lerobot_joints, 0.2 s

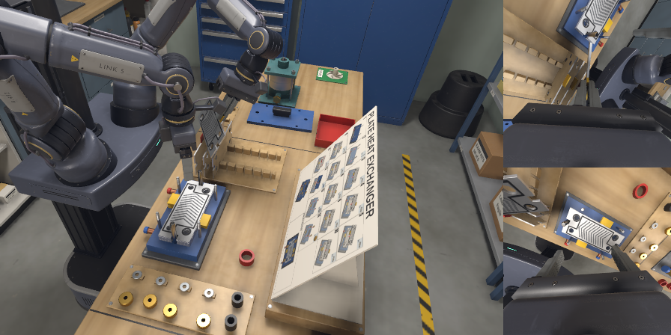R joints 9 12 27 109 -26 69 -2, 385 -182 201, -1 0 -100, 53 -85 -1, 92. L joints -10 40 19 80 -3 87 -27, 416 13 212, -43 -26 -86, -74 -44 51, 3. Torso joints 482. Base. Camera 668 -753 756, -15 72 -67, 97 24 4
{"right_j1.pos": 8.7, "right_j2.pos": 12.3, "right_j3.pos": 26.6, "right_j4.pos": 109.2, "right_j5.pos": -26.3, "right_j6.pos": 68.7, "right_j7.pos": -2.3, "right_grip.pos": 84, "left_j1.pos": -10.1, "left_j2.pos": 39.6, "left_j3.pos": 18.7, "left_j4.pos": 79.8, "left_j5.pos": -3.0, "left_j6.pos": 86.5, "left_j7.pos": -26.7, "left_grip.pos": 3, "t1.pos": 482.3, "forward.pos": 0.0, "left.pos": 0.0, "turn_left.pos": 0.0}

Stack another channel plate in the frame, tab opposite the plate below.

{"right_j1.pos": 5.4, "right_j2.pos": 11.6, "right_j3.pos": 25.4, "right_j4.pos": 107.7, "right_j5.pos": -24.9, "right_j6.pos": 71.0, "right_j7.pos": 14.2, "right_grip.pos": 84, "left_j1.pos": -5.3, "left_j2.pos": 41.0, "left_j3.pos": 19.3, "left_j4.pos": 81.0, "left_j5.pos": 7.4, "left_j6.pos": 84.1, "left_j7.pos": -22.4, "left_grip.pos": 0, "t1.pos": 482.3, "forward.pos": 0.1, "left.pos": 0.0, "turn_left.pos": 0.0}
